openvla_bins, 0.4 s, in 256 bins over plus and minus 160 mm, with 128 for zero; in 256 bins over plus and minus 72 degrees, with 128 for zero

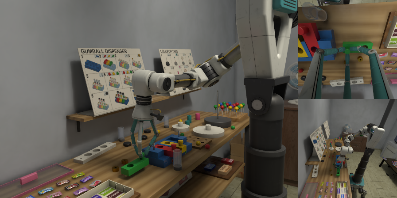R -28 215 974, -4 97 22, -94 4 -35, 16, tips 0 -14 199, 13 7 200, -12 7 200. Base. Camera 1235, -4 -99 -16

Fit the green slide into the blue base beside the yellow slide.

151 97 121 126 156 132 1 128 128 128 128 128 128 128 128 128 128 128 128
